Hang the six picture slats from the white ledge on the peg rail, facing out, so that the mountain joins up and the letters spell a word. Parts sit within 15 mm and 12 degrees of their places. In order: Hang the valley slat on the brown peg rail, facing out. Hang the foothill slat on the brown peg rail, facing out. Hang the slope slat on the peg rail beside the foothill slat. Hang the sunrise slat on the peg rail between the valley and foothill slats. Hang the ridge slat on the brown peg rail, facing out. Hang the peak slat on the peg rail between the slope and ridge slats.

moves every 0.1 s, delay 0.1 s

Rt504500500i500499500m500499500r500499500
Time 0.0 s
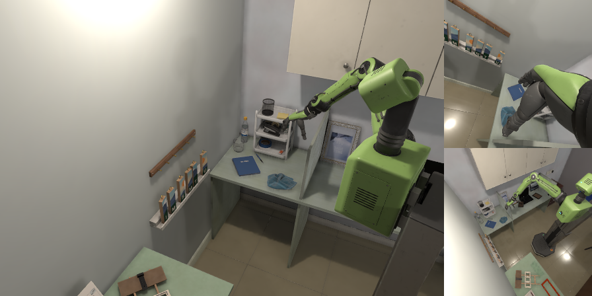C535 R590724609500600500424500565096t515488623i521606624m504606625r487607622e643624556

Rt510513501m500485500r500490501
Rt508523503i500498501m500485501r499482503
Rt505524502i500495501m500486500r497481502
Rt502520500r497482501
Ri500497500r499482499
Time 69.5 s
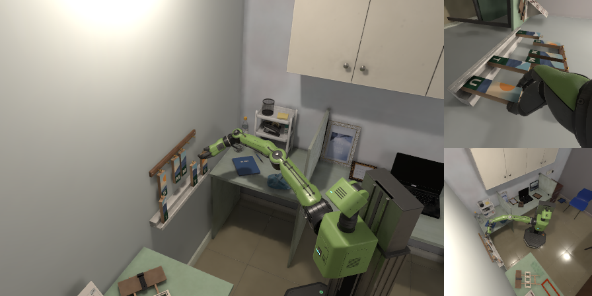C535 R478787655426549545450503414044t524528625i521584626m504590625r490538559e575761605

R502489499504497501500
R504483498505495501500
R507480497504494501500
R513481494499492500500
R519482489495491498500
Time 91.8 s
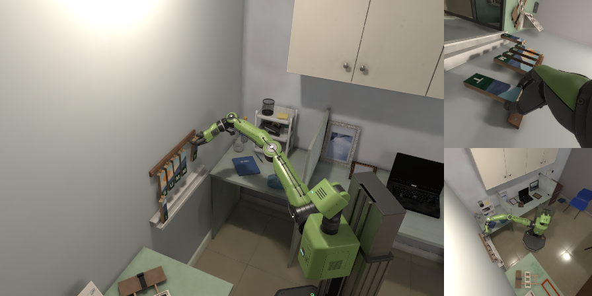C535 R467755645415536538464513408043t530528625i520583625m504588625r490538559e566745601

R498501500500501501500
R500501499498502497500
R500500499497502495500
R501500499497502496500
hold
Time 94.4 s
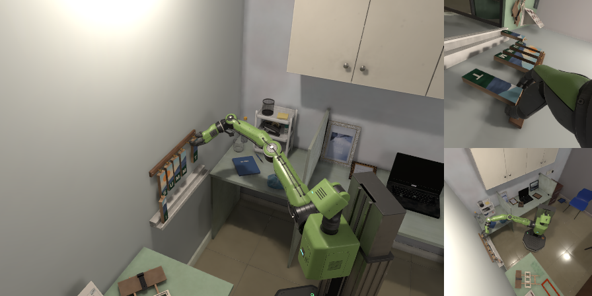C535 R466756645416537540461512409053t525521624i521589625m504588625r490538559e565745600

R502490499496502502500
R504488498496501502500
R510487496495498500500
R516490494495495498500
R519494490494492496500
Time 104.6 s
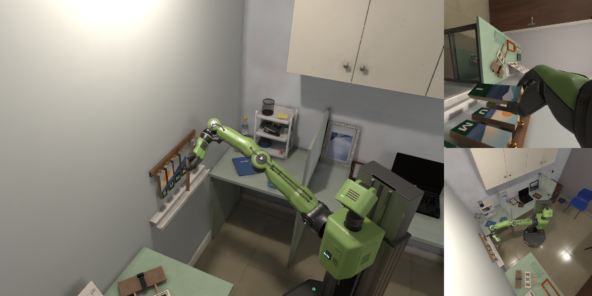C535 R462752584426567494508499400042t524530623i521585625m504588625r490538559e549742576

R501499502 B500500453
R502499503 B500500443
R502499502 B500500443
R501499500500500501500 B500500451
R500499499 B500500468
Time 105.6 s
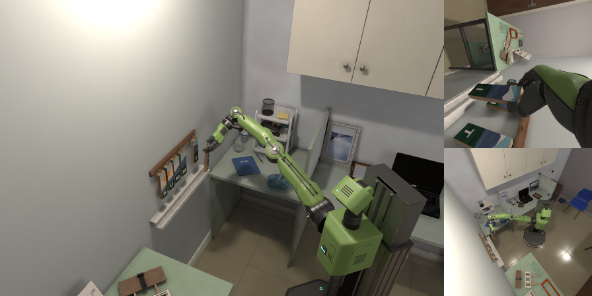C535 R484752621426567510486499401042t524530623i521585625m504588625r490538559e567742594

hold
R497500500500502500500
R493500502501504500500
R487502504501508499500
R481503505501511500500
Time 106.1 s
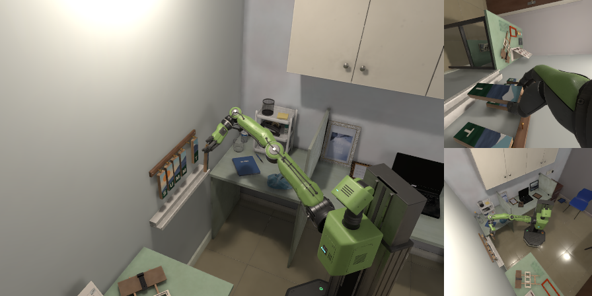C535 R483752621427567512484499401042t524530623i521585625m504588625r490538559e566742594

R473504508502514502500
R469505510503516504500
R470505510503514505500
R476504509504511506500
R484502508504507505500
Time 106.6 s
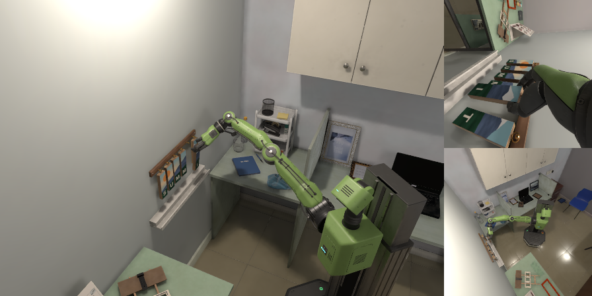C535 R469755626429563531460502408042t524530623i521585625m504588625r490538559e563743591

R490500505503504504500
R495499502
hold
hold
R501500500500500500500
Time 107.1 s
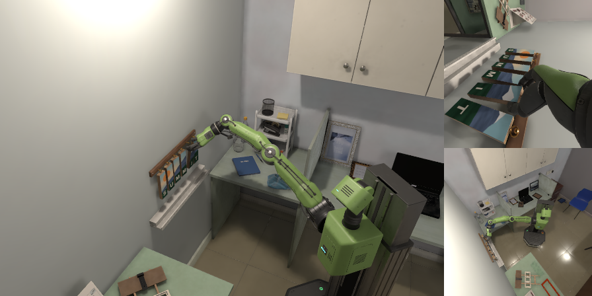C535 R464755629429558539454503411042t524530623i521585625m504588625r490538559e562743591

R500500500
R499499500501500501500
R497499500501499503500
R496501501502498506500
R494502502504497509500
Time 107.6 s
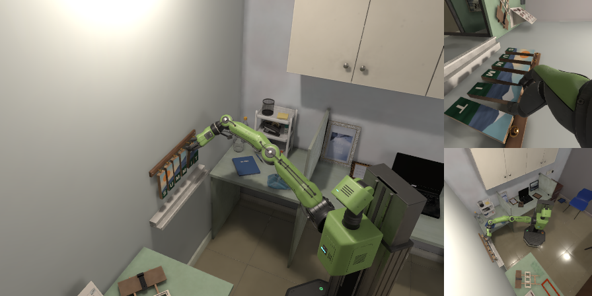C535 R464755629427556539454503411042t524530623i521585625m504588625r490538559e563743591

R493502503506497512500
R494502503507497513500
R495502502506497513500
R497502501505497512500
R498503500504498510500
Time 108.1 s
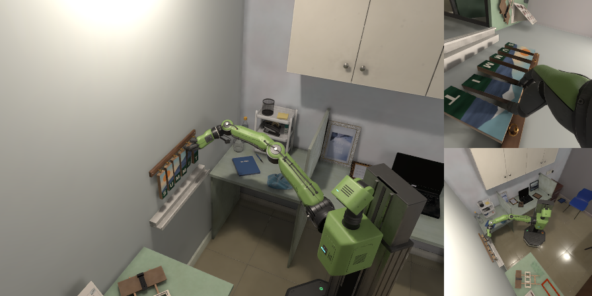C535 R460756631415535539459503409042t524530623i521585625m504588625r490538559e571747599

R499503500502499509500
R500502500501499508500t504509497i501498501
R501501499500499505500t506509497i501496501
Rt506508497i501495501
R500500499500500501500t505507498i501490501
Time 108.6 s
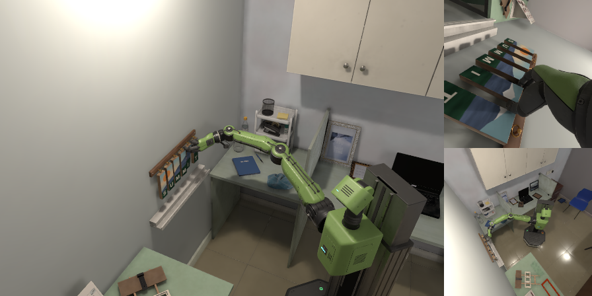C535 R459756631410522539461500408041t528532622i521588626m504588625r490538559e575751603

Rt502506498i500487500
Rt499507498i500486499
hold
hold
R500500500t497509498i499498499
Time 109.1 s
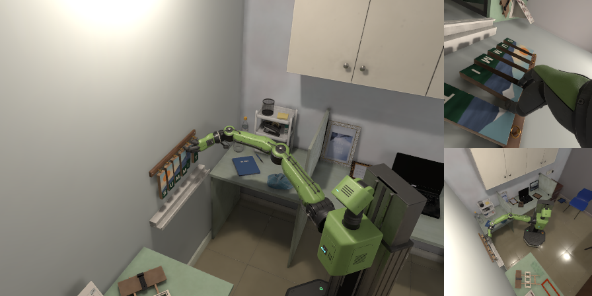C535 R459756630410521538461500408041t530531622i522585626m504588625r490538559e575751603

Rt496509498i498497499
Rt495509498i498495499
Rt495508498i498491499
Ri500487499
Rt499507498i501484500
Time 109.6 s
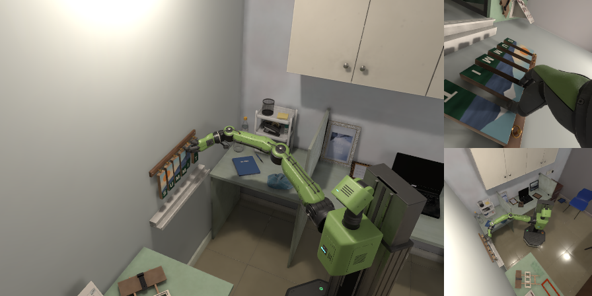C535 R459757630410521538461500408041t526532622i520588625m504588625r490538559e575751603

hold
Rt505508498i502495502
Rt506509497i502495501
Rt506509497i502494501
Rt500494503i501496500
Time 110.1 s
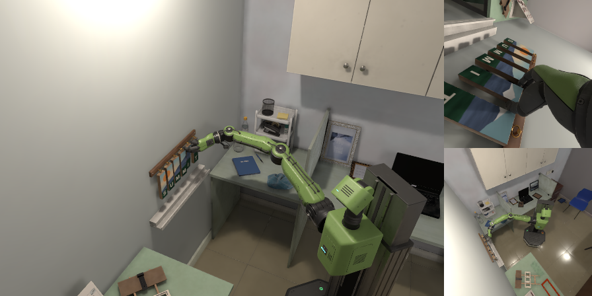C535 R459756630410521539461500408041t528531623i522587626m504588625r490538559e575751603

Rt493491504i499497500
Rt487490503i497498499
Rt485494501i496501498
Rt496501500i499503499
Rt504505499
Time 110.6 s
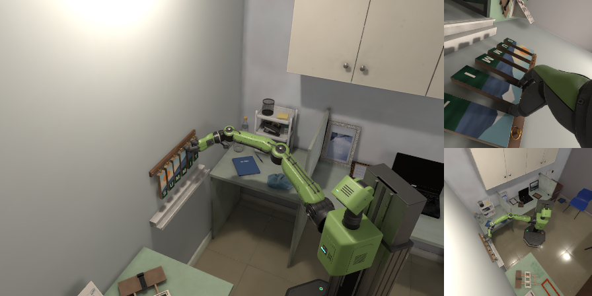C535 R459756630410521538461500408049t519522626i520585625m504588625r490538559e575751603

Rt512509498
Rt507505499
Rt502501499
Rt498499500
Rt497498500
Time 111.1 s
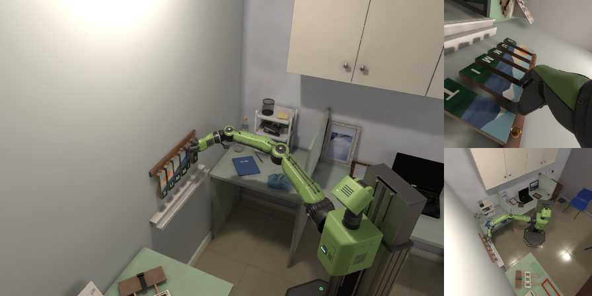C535 R459756630410521539461500408045t526529625i520588625m504588625r490538559e575751603

Rt499499500
hold
Rt501501500
hold
hold
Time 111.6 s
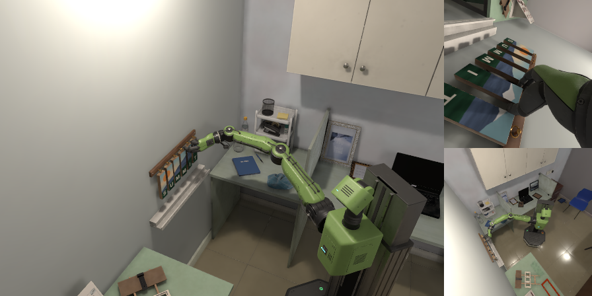C535 R459756630410521539461500408046t524527625i520588625m504588625r490538559e575751603

R500496500500500498500
R500490499501500496500
R502486498501500495500
R504486497500499494500
R510488495498495493500
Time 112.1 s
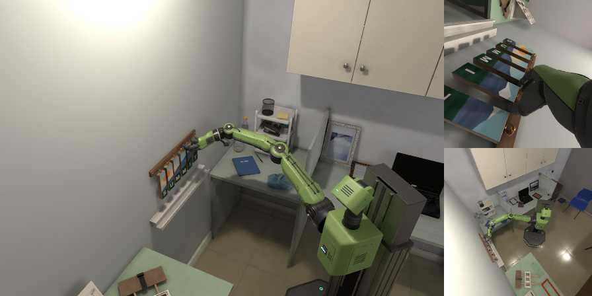C535 R460753630411525539460502408045t525528625i520588625m504588625r490538559e574748601

R518490492496491493500
R526496488495486491500
R532503484495483489500
R534510480495480487500
R535516477495480486500
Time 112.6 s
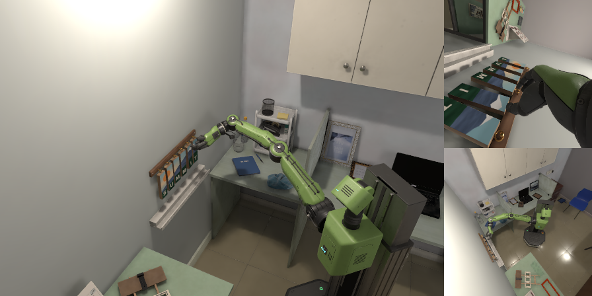C535 R470751625411541520479501402045t525528625i520588625m504588625r490538559e572744599

R532518478496481487500
R528518480497483488500
R521514485498487491500
R514509490499492494500
R508504494499496496500
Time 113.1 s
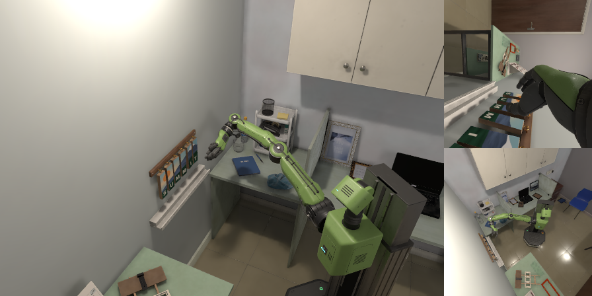C535 R485759613420559490510496401045t525528625i520588625m504588625r490538559e572746600

hold
R501500498500499500500
R500500499
R500500500500500500500
hold
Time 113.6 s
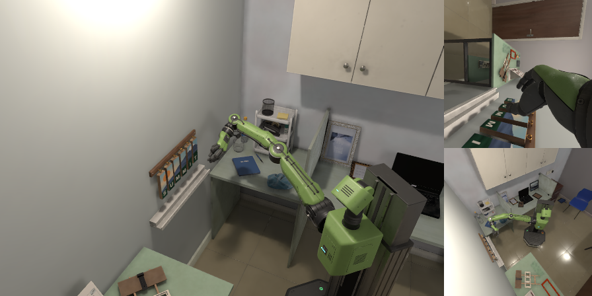C535 R487760612422561486514495401045t525528625i520588625m504588625r490538559e572746600

hold
hold
hold
hold
hold
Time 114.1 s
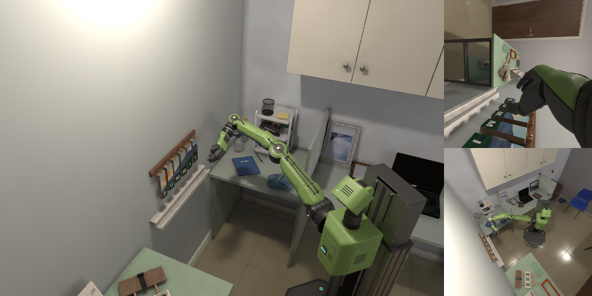C535 R487760612423562486514495401045t525528625i520588625m504588625r490538559e572746600

hold
hold
hold
hold
hold
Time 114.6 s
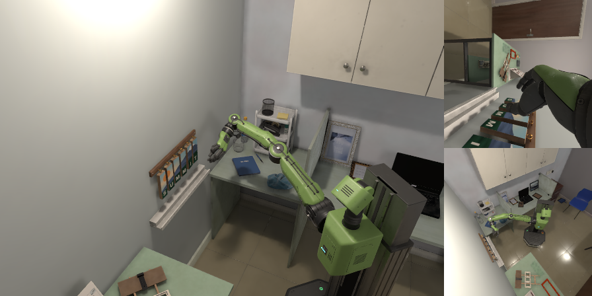C535 R487760612423562486514495401045t525528625i520588625m504588625r490538559e572746599

hold
hold
hold
hold
hold
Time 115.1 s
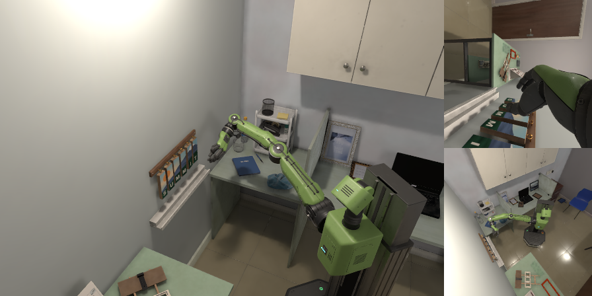C535 R487760612422562486514495401045t525528625i520588625m504588625r490538559e572746599

hold
hold
hold
hold
hold
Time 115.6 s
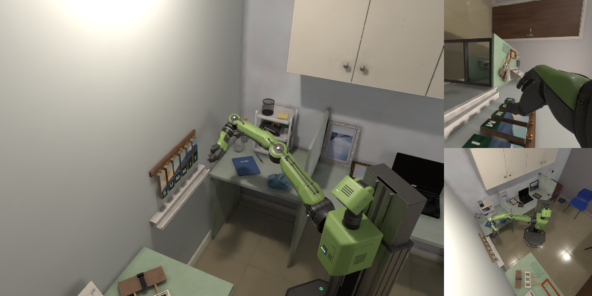C535 R487760612422562486514495401045t525528625i520588625m504588625r490538559e572746599

hold
hold
hold
hold
hold
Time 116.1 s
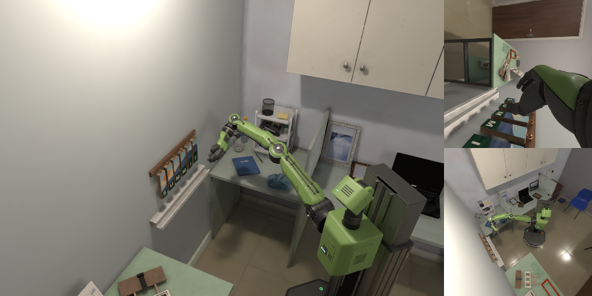C535 R487760612422562486514495401045t525528625i520588625m504588625r490538559e572746599

done
